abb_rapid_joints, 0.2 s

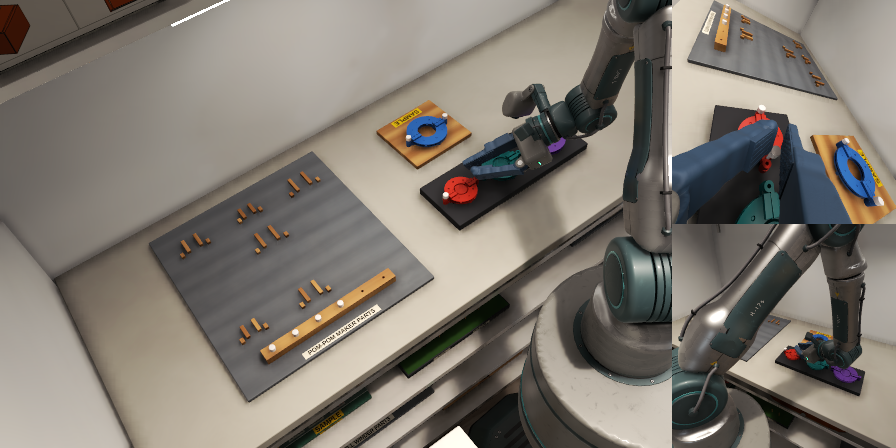R joints 39 37 127 76 64 3, 472 -82 80, 48 73 -48, 88 -43 22, 10. Torso joints 145. Base. Camera -142 602 1074, 54 -30 -78, -60 -79 -11
MoveAbsJ [39.3,37.0,127.4,76.0,63.8,2.7], vmax, fine, tool0;
g_MoveTo 9.5;
Set_torso [145.4];
Set_base [0.0,0.0,0.0];

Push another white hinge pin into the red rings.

MoveAbsJ [39.5,37.6,126.9,75.8,63.8,2.6], vmax, fine, tool0;
g_MoveTo 7.1;
Set_base [-0.1,0.0,0.0];
